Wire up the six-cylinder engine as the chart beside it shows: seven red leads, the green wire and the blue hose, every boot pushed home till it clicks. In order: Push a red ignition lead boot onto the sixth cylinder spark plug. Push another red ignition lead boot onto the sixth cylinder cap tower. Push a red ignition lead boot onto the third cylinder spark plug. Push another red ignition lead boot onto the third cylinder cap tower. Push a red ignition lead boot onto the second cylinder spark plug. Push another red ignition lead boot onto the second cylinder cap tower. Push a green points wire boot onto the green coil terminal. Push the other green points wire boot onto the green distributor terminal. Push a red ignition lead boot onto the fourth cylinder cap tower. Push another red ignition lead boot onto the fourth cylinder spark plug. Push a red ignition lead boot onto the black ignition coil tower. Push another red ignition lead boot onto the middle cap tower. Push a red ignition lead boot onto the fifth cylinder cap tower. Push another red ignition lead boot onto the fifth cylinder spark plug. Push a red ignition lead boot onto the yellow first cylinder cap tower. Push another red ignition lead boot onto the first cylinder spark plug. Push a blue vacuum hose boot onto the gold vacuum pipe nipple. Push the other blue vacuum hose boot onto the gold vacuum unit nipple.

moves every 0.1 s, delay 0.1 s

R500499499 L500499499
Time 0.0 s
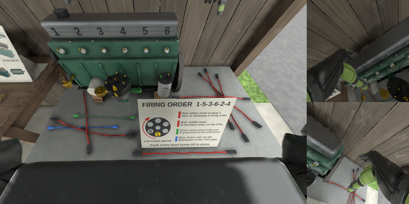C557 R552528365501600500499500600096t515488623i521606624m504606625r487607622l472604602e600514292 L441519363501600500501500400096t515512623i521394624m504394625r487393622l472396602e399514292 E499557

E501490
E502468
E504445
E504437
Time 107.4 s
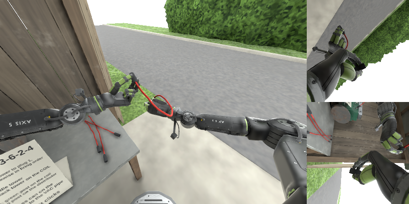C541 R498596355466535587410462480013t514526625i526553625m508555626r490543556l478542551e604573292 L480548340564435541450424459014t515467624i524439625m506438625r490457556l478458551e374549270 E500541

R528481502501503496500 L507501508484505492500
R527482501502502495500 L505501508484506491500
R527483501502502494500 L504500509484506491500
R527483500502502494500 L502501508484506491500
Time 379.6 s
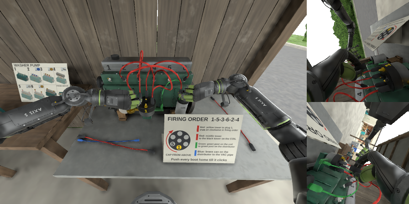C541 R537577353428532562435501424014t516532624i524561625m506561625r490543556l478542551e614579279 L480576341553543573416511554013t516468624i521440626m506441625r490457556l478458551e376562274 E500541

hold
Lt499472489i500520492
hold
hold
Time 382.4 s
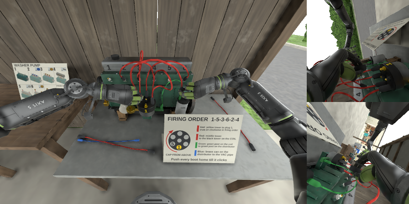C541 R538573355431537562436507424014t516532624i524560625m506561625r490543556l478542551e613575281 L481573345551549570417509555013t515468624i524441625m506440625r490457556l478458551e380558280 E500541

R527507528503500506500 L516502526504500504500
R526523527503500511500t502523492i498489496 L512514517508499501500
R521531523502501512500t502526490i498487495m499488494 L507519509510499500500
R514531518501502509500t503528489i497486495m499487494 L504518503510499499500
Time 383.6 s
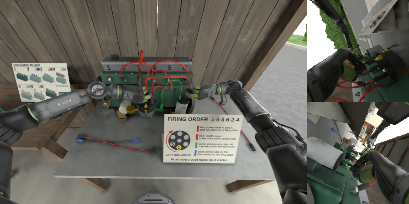C541 R553590374427522565434503425014t515532624i523560625m506561625r490543556l478542551e603581289 L489581358548538579415496553013t515468624i524441625m505440625r490457556l478458551e387562289 E500541

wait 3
R499498498
hold
hold
Lt506471488i496519492
hold
R499501499500500501500t502523492m500490496
R499504499501500502500
R499505499501500502500
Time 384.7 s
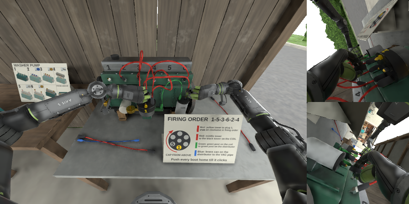C541 R553590374427522565434502425014t515532624i523560625m506561625r490543556l478542551e603581289 L489581358548538579415496553012t515468624i525441625m505440625r490457556l478458551e387562289 E500541

R499505500501500502500
R499504500
R499503499
R500503498
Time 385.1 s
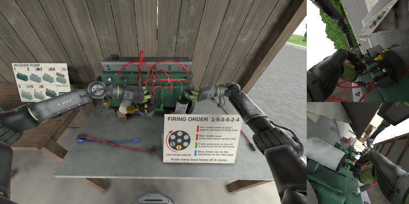C541 R553593374426519565434501425014t514532624i523560625m506561625r490543556l478541551e602583289 L489581358548538579415496553012t515468624i525441625m505440625r490457556l478458551e387562289 E500541

R500504498
R500503499
R499503499 Li495520491
R499503499
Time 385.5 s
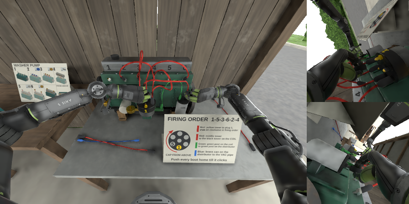C541 R553595374426519565434501425014t514532624i523560625m506561625r490543556l478542551e601583289 L489581358548538579415496553012t515468624i525441625m505440625r490457556l478458551e387562289 E500541

R499504499 Lt503469487i495516494m500514493
R499504499t504524491m500488495
R499498499t505528489i498487495m500486494
hold
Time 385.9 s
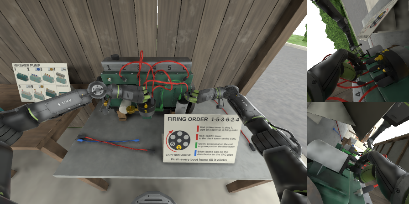C541 R553596374426519565434501425014t513532624i523560625m506561626r490543556l478542551e601584289 L489581358548538579415496553012t514468624i525441626m506440625r490457556l478458551e388562289 E500541

hold
hold
R500498499
hold
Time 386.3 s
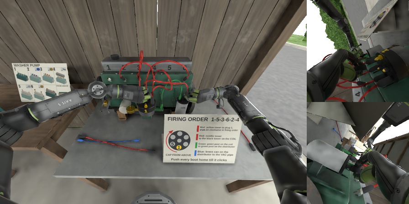C541 R553596374426519565434501425014t514532624i523560625m507561626r490543556l478541551e601584289 L489581358548538579416496553012t514468624i525441626m506440625r490457556l478458551e387562289 E500541

R500498499499500502500t506533485i498485494m498484492
R500499500498501505500t507536483i498483493m498482491
R500501500496502507500
R500502499495502508500
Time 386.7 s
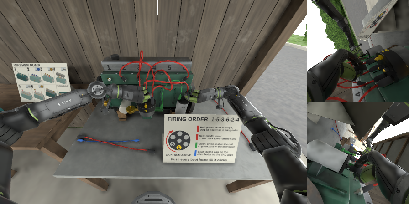C541 R553595374426518565434498425013t514532624i524560625m507561625r490543556l478541551e601584289 L489581358548538579415496553012t514468624i525441626m506440625r490457556l478458551e387562289 E500541

R500503499495502507500t507536482m497481490
R499505499497501504500
R499507499
R499509499
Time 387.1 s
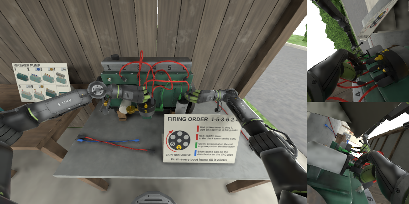C541 R554596374426514566432487427013t513532624i524559625m505561626r490543556l478541551e600587289 L489581358548538579415496553012t514468624i525441626m506440625r490457556l478458551e387563289 E500541

R498509499
R498511499
R499513499
R499514499t511536483i497483493
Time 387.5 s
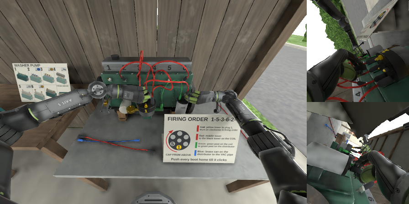C541 R554598375426513566433487427013t511533624i524559625m505562626r490543556l478542551e599587289 L489581358548538579415496553012t514468624i525441626m506440625r490457556l478458551e388563289 E500541

R499515500
hold
R500510499t509535483m501481490
R500505499
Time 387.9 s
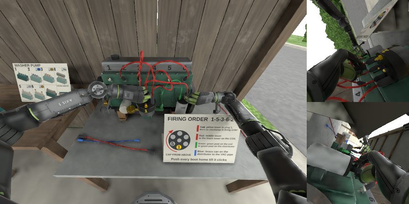C541 R554599375426513566433487427013t510533624i524559625m504562626r490543556l478542551e598588290 L489581359548538579415496553012t514468624i525441626m506440625r490457556l478458551e388563290 E500541

R500500499
R500498499
R500497499
R500497499
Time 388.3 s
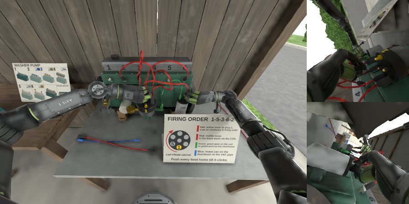C541 R554598374426515566433487427013t512533624i524559625m507562626r490543556l478542551e599587289 L489581359548538579415496553012t514468624i525441626m506440625r490457556l478458551e388563289 E500541

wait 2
Rt504524491i497489496m498487494
Rt501506498i499497499m499497499
R501498498t500498500i500501500m500501500
R503497497t500496500i501503500m501503500
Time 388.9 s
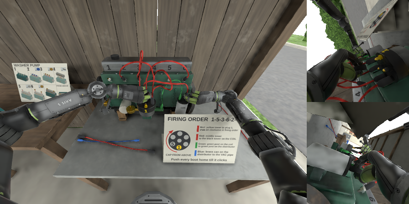C541 R554598374426515566433487427014t512533624i524560625m507563626r490543556l478542551e599587288 L489581358548538579415496553012t514468624i525441626m506440625r490457556l478458551e388562289 E500541

R512496491t500494500i500506500m501506500r500499501l500500501
R523495484t501482500i501519499m500518498r500498504l500500503
R534495477t502476501i499526500m499524499r500499503l500499503
R538493474t502481500i499520500m498517499r500499506l501498505 L500499497
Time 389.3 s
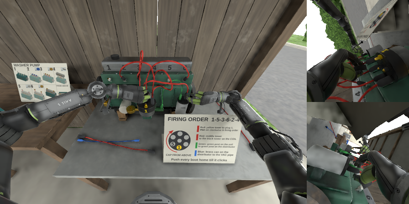C541 R559597371426515566432487427031t512524624i525569625m508572626r490542557l478541552e603587285 L489581358548538579415496553012t514468624i525441626m506440625r490457556l478458551e388562289 E500541

R531491480502496498500i499509500l500499503 L496501491
R518487489505492497500t501497500l500500503 L491504484
R503475496505490497500r500500502l500500502 L486506481499499500500
R494464498504492497500r500500502 L484507485496499500500
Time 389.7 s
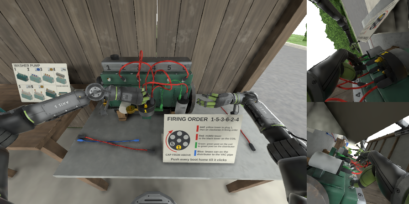C541 R571593363423514562436491423068t514505624i524588625m506589625r490541563l478540557e608584281 L487582355548538579415495553012t514468624i525441626m506440625r490457556l478458551e385563286 E500541

R495460492501499499500r500500502 L492502506491500497500
R501465484497505501500l501500501 L504498528488500495500
R505475483495507503500r500499501 L511499535488500495500
R504483486496507504500 L511502530490501496500
